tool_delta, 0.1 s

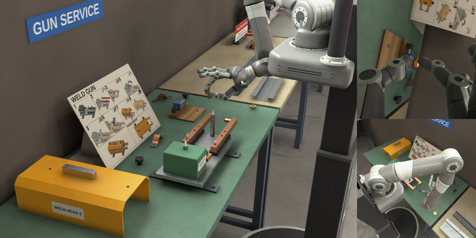R 143 718 1823, -91 41 -12, -41 -91 -1, 9, tips 0 -19 175, 30 95 176, 0 13 178, -30 94 176. Base. Camera 851, 0 42 91, 100 0 0

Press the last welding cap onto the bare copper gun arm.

R561481486492507478491t500517492i500501500m500472486r500501500 B500500500
